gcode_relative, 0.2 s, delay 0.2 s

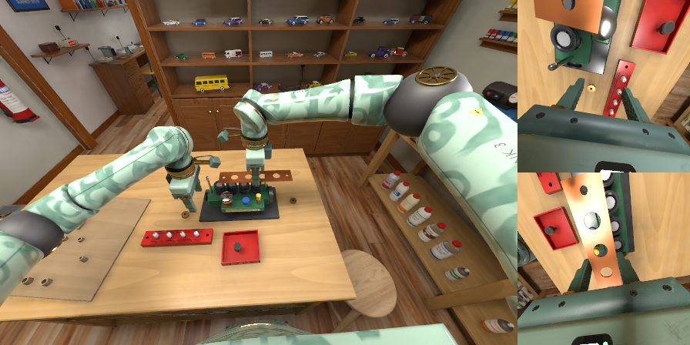R 499 -19 197, -1 0 -100, 100 -3 -1, 45. L 458 171 149, 0 0 -100, -100 3 0, 68. Base. Camera 129 -5 591, 69 -5 -72, -7 -100 0

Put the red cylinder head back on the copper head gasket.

T1 G91 G1 X-3.9 Y18.9 Z-5.4 A0.0 B0.0 C0.0 S35.0
T2 G91 G1 X-18.4 Y31.8 Z-13.0
